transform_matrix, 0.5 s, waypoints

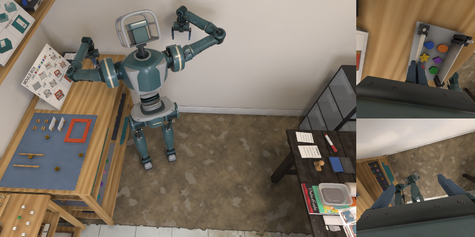R 331 -357 287, 1 1 -100, -39 -92 -1, 110. L 513 308 88, -1 0 -100, -17 -98 0, 3. Base. Camera -1120 189 1402, 55 -20 -81, -34 -94 0
right matrix: 0.921 -0.390 0.011 0.331 -0.390 -0.921 0.006 -0.357 0.007 -0.009 -1.000 0.287; gripper: 0.110
left matrix: 0.985 -0.175 -0.007 0.513 -0.175 -0.985 0.002 0.308 -0.007 -0.001 -1.000 0.088; gripper: 0.003
base: 0.000 0.000 0.000

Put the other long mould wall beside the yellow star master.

right matrix: 0.921 -0.390 0.011 0.331 -0.390 -0.921 0.006 -0.357 0.007 -0.010 -1.000 0.287
left matrix: 0.985 -0.175 -0.006 0.513 -0.175 -0.985 0.002 0.308 -0.007 -0.001 -1.000 0.076; gripper: 0.000
